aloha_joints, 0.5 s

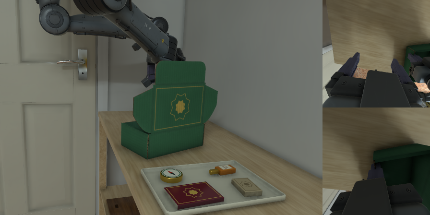R joints 20 -9 -36 50 -13 -71 32, 441 32 58, 1 0 -100, 30 -95 0, 3. L joints 4 0 -5 92 -1 -96 5, 454 212 169, 0 0 -100, 0 -100 0, 94. Torso joints 667. Camera 81 -801 283, 36 91 -20, 93 -36 5
[0.064, -0.006, -0.080, 1.606, -0.010, -1.671, 0.091, 1.00, 0.350, -0.164, -0.627, 0.881, -0.232, -1.246, 0.558, 0.03, 0.667]

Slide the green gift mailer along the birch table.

[0.064, -0.006, -0.080, 1.605, -0.010, -1.669, 0.091, 1.00, 0.317, -0.104, -0.741, 0.981, -0.453, -1.253, 0.419, 0.03, 0.667]
